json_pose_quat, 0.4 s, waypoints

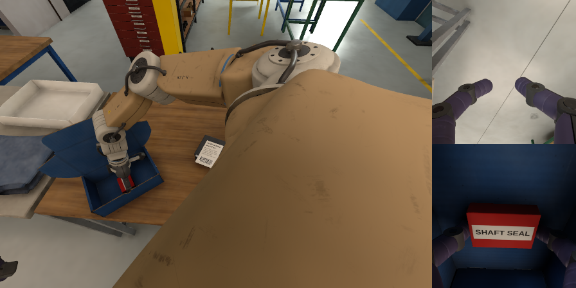R 480 -180 19, 14 22 -97, -85 53 0, 65, tips 0 -42 146, 0 39 146. L 438 136 217, 18 17 -97, -68 74 0, 24, tips 0 20 146, 0 -20 146. Base. Head -68 55. Camera 45 -68 672, 22 -53 -82, -92 -38 0
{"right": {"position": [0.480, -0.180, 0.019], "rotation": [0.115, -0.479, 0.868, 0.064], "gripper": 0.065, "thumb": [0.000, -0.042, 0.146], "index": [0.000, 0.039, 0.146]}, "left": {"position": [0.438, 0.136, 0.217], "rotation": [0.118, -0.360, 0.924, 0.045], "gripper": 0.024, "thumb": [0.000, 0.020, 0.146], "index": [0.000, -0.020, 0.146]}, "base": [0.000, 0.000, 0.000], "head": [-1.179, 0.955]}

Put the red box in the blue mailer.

{"right": {"gripper": 0.075, "thumb": [0.000, -0.047, 0.146], "index": [0.000, 0.044, 0.146]}, "left": {"position": [0.438, 0.136, 0.216], "gripper": 0.025}, "head": [-1.177, 0.955]}
